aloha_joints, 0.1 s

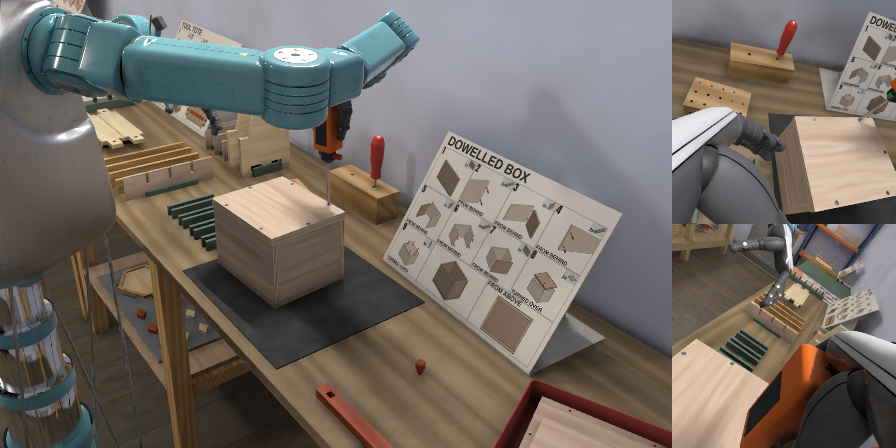R joints 57 83 -52 83 125 -82 -60, 380 -447 306, -14 14 -98, 50 87 5, 34, tips 1 21 122, 21 68 124, 6 72 127. L joints 70 9 -75 90 81 -59 79, 370 -161 288, -62 -58 -52, -78 37 51, 96, tips 16 13 123, 21 -104 125, 4 -106 126. Torso joints 459. Base. Camera -672 -934 739, 80 35 -48, 41 -91 1
[1.226, 0.157, -1.304, 1.569, 1.415, -1.036, 1.377, 1.00, 0.016, 0.013, 0.123, 0.021, -0.104, 0.125, 0.004, -0.106, 0.126, 0.996, 1.444, -0.905, 1.440, 2.190, -1.439, -1.053, 0.35, 0.001, 0.021, 0.122, 0.021, 0.068, 0.124, 0.006, 0.072, 0.127, 0.459, 0.000, 0.000, 0.000]

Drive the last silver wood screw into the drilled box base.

[1.229, 0.148, -1.303, 1.554, 1.419, -1.038, 1.372, 1.00, 0.015, 0.013, 0.123, 0.021, -0.106, 0.125, 0.004, -0.107, 0.126, 0.967, 1.432, -0.925, 1.415, 2.198, -1.422, -1.085, 0.19, 0.016, 0.058, 0.111, 0.020, 0.053, 0.120, 0.005, 0.052, 0.119, 0.458, 0.000, 0.000, 0.000]
